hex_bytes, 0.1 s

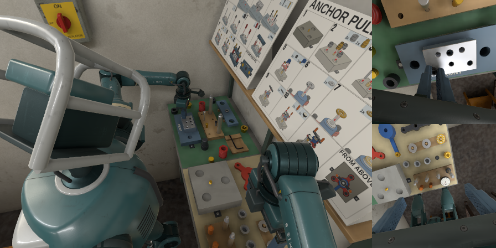R 152 483 198, 0 100 0, 16 0 -99, 110. L -31 711 810, -1 100 0, -22 -1 -98, 11. Base. Camera 1605, -2 69 72, 100 3 0

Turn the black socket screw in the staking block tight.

8008008008008008000008008008007FF7FEAADFFF800800800
